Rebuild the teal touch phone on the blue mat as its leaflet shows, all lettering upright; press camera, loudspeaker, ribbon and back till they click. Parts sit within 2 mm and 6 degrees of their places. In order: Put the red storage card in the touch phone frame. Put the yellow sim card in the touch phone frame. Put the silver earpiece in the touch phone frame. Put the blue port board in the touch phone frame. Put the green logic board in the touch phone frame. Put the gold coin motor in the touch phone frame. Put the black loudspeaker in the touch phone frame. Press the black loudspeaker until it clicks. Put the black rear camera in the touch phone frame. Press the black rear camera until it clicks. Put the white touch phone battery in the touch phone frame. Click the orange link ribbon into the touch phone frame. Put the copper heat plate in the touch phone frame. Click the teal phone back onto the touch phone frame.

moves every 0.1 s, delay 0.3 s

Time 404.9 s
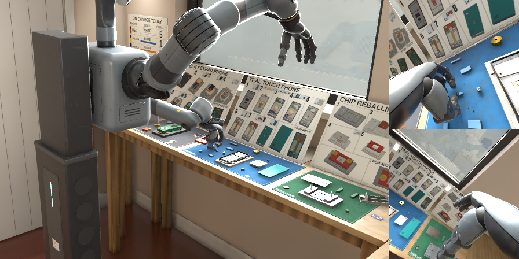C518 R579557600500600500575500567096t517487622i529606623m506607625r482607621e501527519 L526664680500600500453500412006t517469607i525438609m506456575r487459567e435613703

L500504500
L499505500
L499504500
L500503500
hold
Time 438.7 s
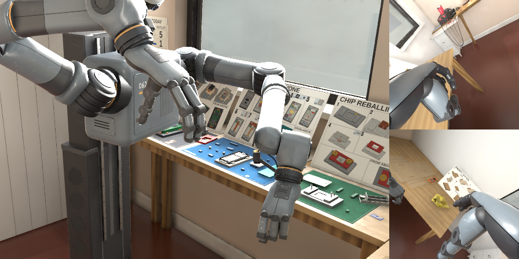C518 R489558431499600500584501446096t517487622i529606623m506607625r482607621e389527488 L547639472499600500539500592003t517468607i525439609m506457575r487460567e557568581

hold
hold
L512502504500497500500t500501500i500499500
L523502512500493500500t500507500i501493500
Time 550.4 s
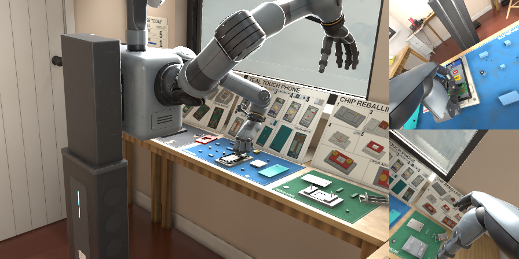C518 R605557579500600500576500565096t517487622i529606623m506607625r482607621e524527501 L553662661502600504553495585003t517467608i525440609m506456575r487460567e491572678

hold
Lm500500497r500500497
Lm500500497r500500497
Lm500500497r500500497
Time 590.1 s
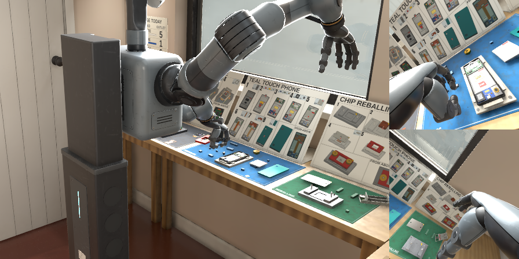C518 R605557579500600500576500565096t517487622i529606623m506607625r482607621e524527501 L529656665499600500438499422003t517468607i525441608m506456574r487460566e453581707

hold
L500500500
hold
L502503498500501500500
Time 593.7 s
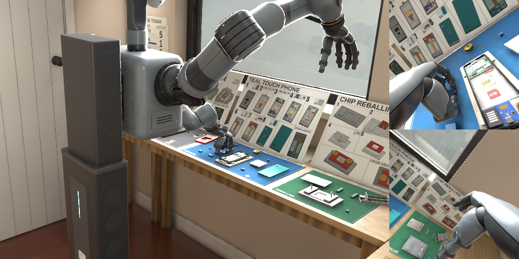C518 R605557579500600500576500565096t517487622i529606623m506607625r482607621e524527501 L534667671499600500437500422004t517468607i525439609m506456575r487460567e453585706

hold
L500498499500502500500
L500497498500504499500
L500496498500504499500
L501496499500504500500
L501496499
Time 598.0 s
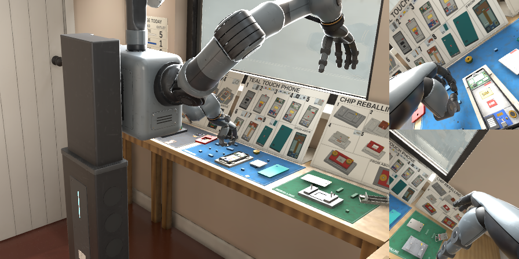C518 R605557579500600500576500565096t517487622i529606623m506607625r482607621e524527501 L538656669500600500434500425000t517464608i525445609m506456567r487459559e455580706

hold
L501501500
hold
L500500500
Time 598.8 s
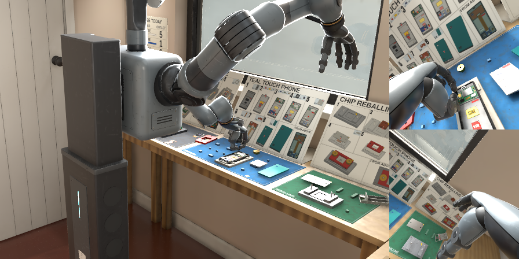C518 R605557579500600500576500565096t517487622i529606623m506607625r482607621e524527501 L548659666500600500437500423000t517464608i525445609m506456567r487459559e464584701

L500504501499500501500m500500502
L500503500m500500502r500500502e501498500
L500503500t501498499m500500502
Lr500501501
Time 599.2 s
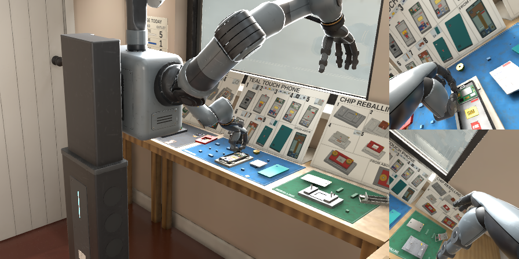C518 R605557579500600500576500565096t517487622i529606623m506607625r482607621e524527501 L548660666499600500437499423000t517464608i525445610m506456568r487459561e464584701

L499502500m500500501
Lr500500501
L500501500m500500501r500500501
hold
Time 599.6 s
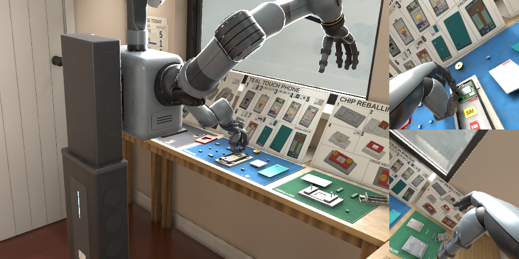C518 R605557579500600500576500565096t517487622i529606623m506607625r482607621e524527501 L548661666499600499437498423000t517464608i525445610m506456570r487459563e465584701

hold
L500500500500502500500
L500500500500503500500
L500500500500502500500
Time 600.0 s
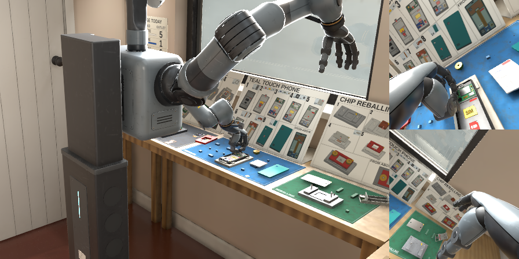C518 R605557579500600500576500565096t517487622i529606623m506607625r482607621e524527501 L548662666499600499437498423000t517464608i525446610m506456571r487459564e465584701

L500500500500501500500
hold
hold
hold
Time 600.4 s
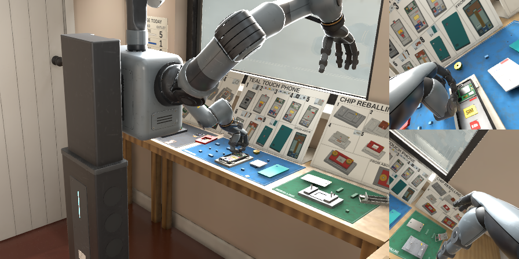C518 R605557579500600500576500565096t517487622i529606623m506607625r482607621e524527501 L548662666499600499434498424000t517464608i525446610m506456571r487459564e464584701

hold
hold
L500500501
hold
hold
L499499500
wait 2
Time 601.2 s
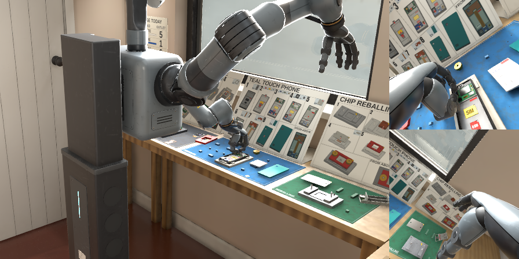C518 R605557579500600500576500565096t517487622i529606623m506607625r482607621e524527501 L548662666499600499434498425000t517464608i525446610m506456571r487459564e464584701

L500501500
hold
hold
hold
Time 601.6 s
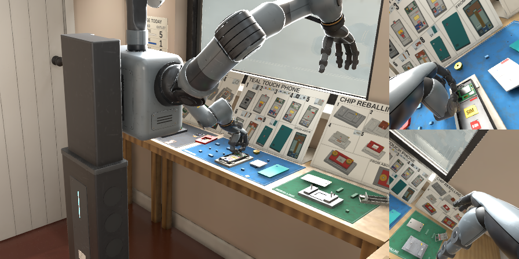C518 R605557579500600500576500565096t517487622i529606623m506607625r482607621e524527501 L548662666499600499434498425000t517464608i525446610m506456571r487459564e464584701

Lt500499499i500501499
Lt499500500i500501500
Lt500501500i500499500
Lt500502500i500498500
hold
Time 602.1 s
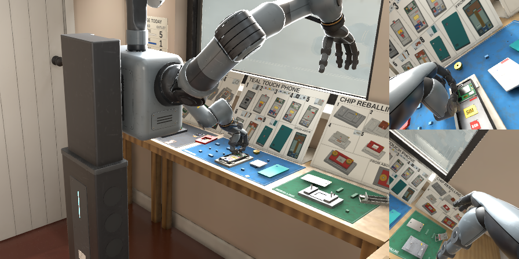C518 R605557579500600500576500565096t517487622i529606623m506607625r482607621e524527501 L548662666499600499434498425000t517464608i525446610m506456571r487459564e464584701

Lt501500500i500498500
hold
Lt500499500
L500499500
L500497500
L499494501i500499500m500500501r500500501
L496491501m500500502r500500502
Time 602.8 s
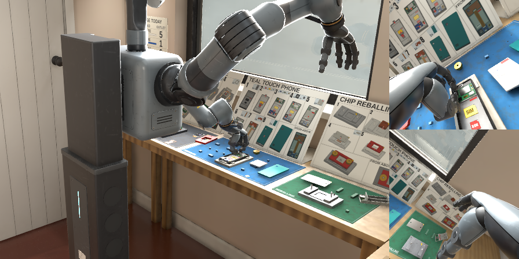C518 R605557579500600500576500565096t517487622i529606623m506607625r482607621e524527501 L548662666499600499434498425000t518465608i525443609m506456571r487459564e464584701

L495489501501500499500m500500503r500500502
L494489501r500500502
L494491502
L496494501
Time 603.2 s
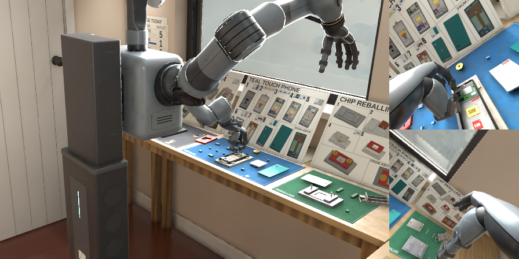C518 R606557579500600500576500565096t517487622i529606623m506607625r482607621e524527501 L547660666499600499434498425000t517465608i525443609m506456572r487459565e463583702

L498496501
hold
hold
hold
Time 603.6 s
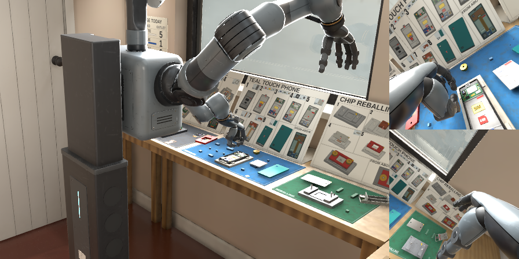C518 R605557579500600500576500565096t517487622i529606623m506607625r482607621e524527501 L545656667500600500434500425000t517465608i525442609m506456574r487459566e461581703

L502503499t500495499i500506499
L504505498
L505508498t500495500i499505500e506503496
L506509498500500499500t500496500i500503500e508502495
L505508498t500500499i500501499e504503497
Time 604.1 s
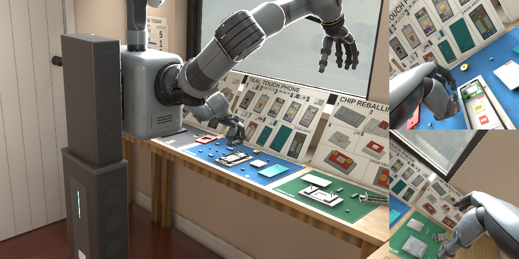C518 R605557579500600500576500565096t517487622i529606623m506607625r482607621e524527501 L545656667500600500434500425000t517464608i525444609m506456575r487459566e461581703

L502505500t501497498i500505498m500500498r500500498
L500503500t501498498i500503498m500500497r500500497
L500502500i500503499m500500497r500500497
Lm500500497r500500497
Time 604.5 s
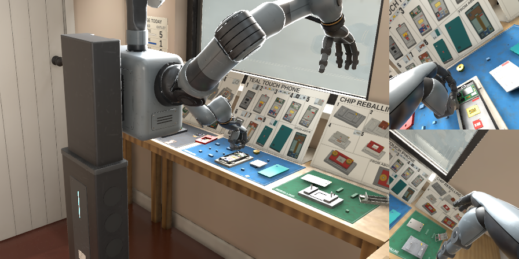C518 R606557579500600500576500565096t517487622i529606623m506607625r482607621e524527501 L548659666500600500434500425000t517460608i524448609m506456575r487459566e464583702

Lm500500497
hold
L499500500
hold
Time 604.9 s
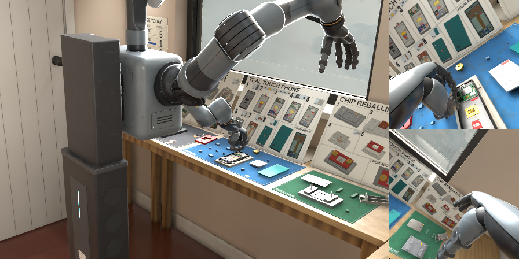C518 R605557579500600500576500565096t517487622i529606623m506607625r482607621e524527501 L548660666500600500434500425000t517460607i524449609m506456570r487459562e464583701

L500501500t500498499i500502499
L500502500
L500503500
L500503500i500501499
L500502500500499500500
L500502500500497500500i500502498
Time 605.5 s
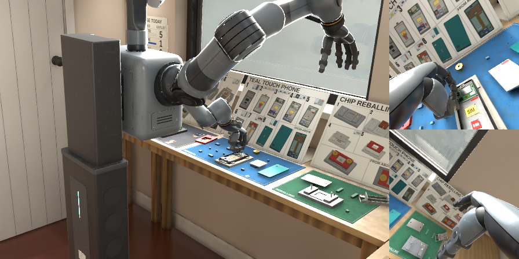C518 R605557579500600500576500565096t517487622i529606623m506607625r482607621e524527501 L548661666500600500434500425000t517460607i524449609m506456569r487459562e464584701

L500503500500496500500t501496499i499505498m500499498r500499498
L500503500500496500500m500500497r500500497
Lm500500497r500500497
Lm500500497r500499497
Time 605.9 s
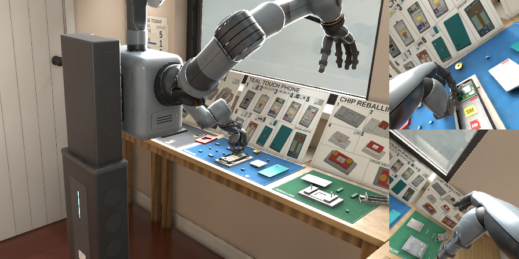C518 R605557579500600500576500565096t517487622i529606623m506607625r482607621e524527501 L548662666501600500436500423000t517460607i524449608m506456569r487459562e464584701

L499503501500500501500
Lm500499498
L499502500r500499499
hold
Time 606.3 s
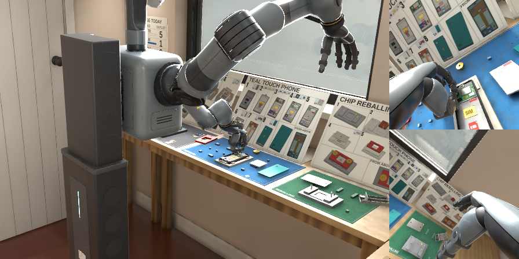C518 R605557579500600500576500565096t517487622i529606623m506607625r482607621e524527501 L548661666501600500439501421000t517460607i524450609m506456565r487459558e465585700

L499503500
L499503499
hold
L500502499
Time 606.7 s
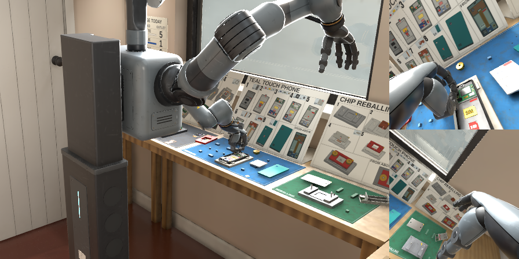C518 R605557579500600500576500565096t517487622i529606623m506607625r482607621e524527501 L548661666500600500439500421000t517460607i524450609m506455563r486457557e465585700

L500502500
L500503500
L500503501
hold
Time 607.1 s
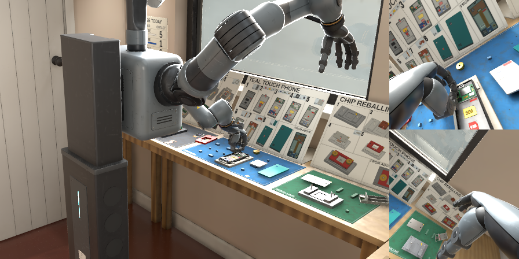C518 R605557579500600500576500565096t517487622i529606623m506607625r482607621e524527501 L548661666500600500439500421000t517460607i524450609m506455563r486457556e465585700

hold
L499502500
hold
hold
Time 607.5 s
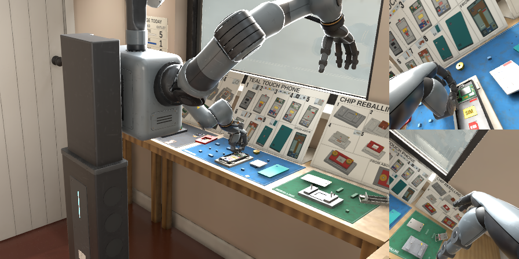C518 R605557579500600500576500565096t517487622i529606623m506607625r482607621e524527501 L548661666500600500438500421000t517460607i524450609m506455563r486457556e465585700

hold
L499503500
L499505500
L499508500
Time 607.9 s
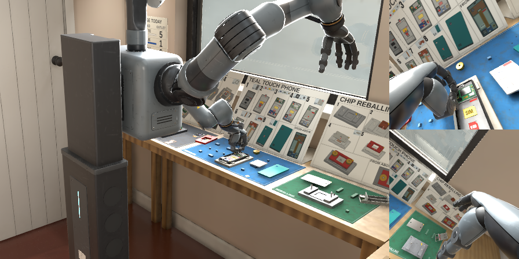C518 R605557579500600500576500565096t517487622i529606623m506607625r482607621e524527501 L548661666500600500439500421000t517460607i524450609m506455563r486457556e465585700

L499509500
L499510500
L499511501
L499511501
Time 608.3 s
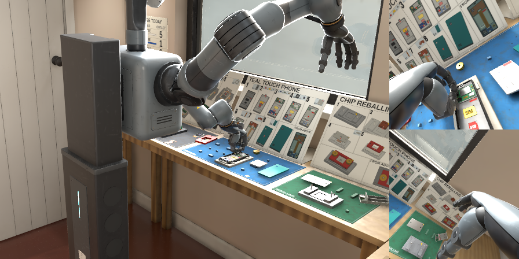C518 R605557579500600500576500565096t517487622i529606623m506607625r482607621e524527501 L548662666501600500438501421000t517460607i524450609m506455563r486457556e465586700

hold
L499511500
L499512500
hold
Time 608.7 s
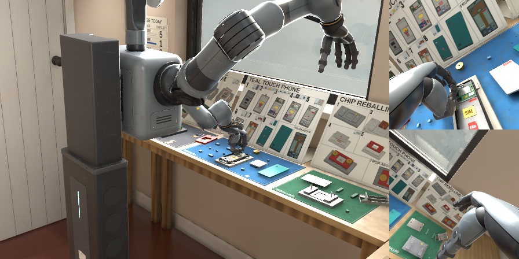C518 R605557578500600500576500565096t517487622i529606623m506607625r482607621e524527501 L548662666501600500438501421000t516461606i524450608m506455563r486457556e465586700

hold
L499505500
L499500501
L499497501
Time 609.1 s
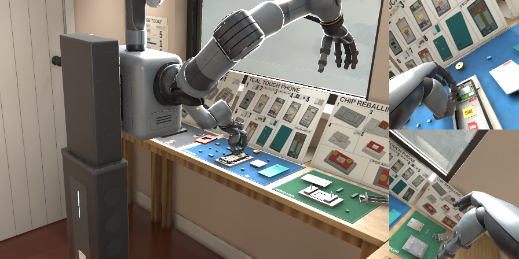C518 R605557578500600500576500565096t517487622i529606623m506607625r482607621e524527501 L548662666502600500439501421000t516461606i524450608m506455563r486457556e465586700

L499494500
L498490500t502495498
L496488501
L494488502500500501500
